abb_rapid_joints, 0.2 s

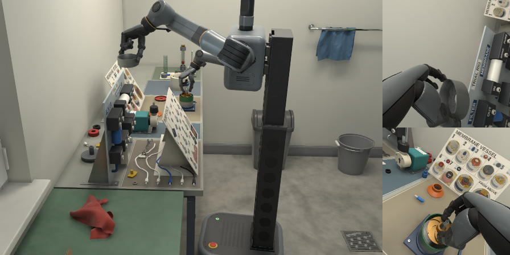R joints -25 41 21 116 68 -70 -21, 391 -446 117, -9 15 -99, 95 30 -4, 12, tips 17 26 123, 25 66 125, 6 44 74, -13 40 66. L joints -43 104 69 131 81 -69 20, 492 337 515, 22 37 -90, -92 38 -7, 51, tips 17 -2 124, 28 -95 125, 6 -45 63, -14 -43 56. Torso joints 753. Base. Camera -4 1917 949, 14 -90 -41, -99 -16 1
T_ROB_R: MoveAbsJ [-24.8,40.6,21.1,115.8,68.2,-69.9,-21.3], vmax, fine, tool0;
T_ROB_R: g_MoveTo 12.2;
T_ROB_R: Set_thumb [16.9,26.0,123.3];
T_ROB_R: Set_index [25.2,65.6,124.7];
T_ROB_R: Set_middle [5.6,43.9,73.9];
T_ROB_R: Set_ring [-13.1,40.3,65.8];
T_ROB_L: MoveAbsJ [-43.5,104.0,69.0,131.5,81.5,-68.6,19.6], vmax, fine, tool0;
T_ROB_L: g_MoveTo 51.3;
T_ROB_L: Set_thumb [16.6,-1.9,123.8];
T_ROB_L: Set_index [27.9,-94.6,125.1];
T_ROB_L: Set_middle [5.6,-44.8,63.1];
T_ROB_L: Set_ring [-13.5,-42.7,56.5];
Set_torso [753.5];
Set_base [0.0,0.0,0.0];

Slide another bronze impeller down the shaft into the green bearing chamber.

T_ROB_R: MoveAbsJ [-24.9,40.5,21.2,115.8,68.2,-69.9,-21.3], vmax, fine, tool0;
T_ROB_R: g_MoveTo 17.5;
T_ROB_R: Set_thumb [16.5,22.7,123.8];
T_ROB_R: Set_index [25.1,69.8,125.5];
T_ROB_R: Set_middle [5.6,43.9,74.8];
T_ROB_R: Set_ring [-13.2,40.2,66.4];
T_ROB_L: MoveAbsJ [-43.4,104.0,69.1,131.5,81.6,-68.7,19.6], vmax, fine, tool0;
T_ROB_L: g_MoveTo 36.1;
T_ROB_L: Set_thumb [19.2,-25.4,123.4];
T_ROB_L: Set_index [26.1,-72.6,125.3];
T_ROB_L: Set_ring [-13.4,-42.8,56.4];
